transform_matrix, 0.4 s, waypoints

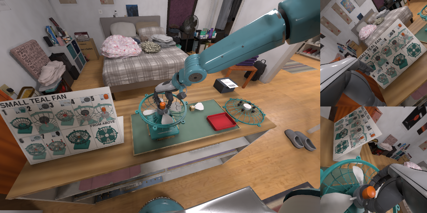R 508 -124 193, -1 0 -100, 73 68 -1, 32, tips 15 23 124, 23 70 125, 6 71 125. L 300 426 317, 0 0 -100, -100 0 0, 96, tips 15 12 123, 21 -106 124, 4 -106 125. Base. Head -14 46. Camera 160 -20 548, 68 -17 -72, -25 -97 0
right matrix: -0.678 0.735 -0.009 0.508 0.735 0.678 -0.001 -0.124 0.005 -0.007 -1.000 0.193; gripper: 0.032; thumb: 0.015 0.023 0.124; index: 0.023 0.070 0.125; middle: 0.006 0.071 0.125
left matrix: 0.000 -1.000 0.000 0.300 -1.000 0.000 0.000 0.426 0.000 0.000 -1.000 0.317; gripper: 0.096; thumb: 0.015 0.012 0.123; index: 0.021 -0.106 0.124; middle: 0.004 -0.106 0.125
base: 0.000 0.000 0.000
head: -0.250 0.799

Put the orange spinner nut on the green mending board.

right matrix: -0.254 0.967 -0.006 0.509 0.967 0.254 0.002 -0.123 0.003 -0.005 -1.000 0.193
left matrix: 0.000 -1.000 0.000 0.300 -1.000 0.000 0.000 0.427 0.000 0.000 -1.000 0.317
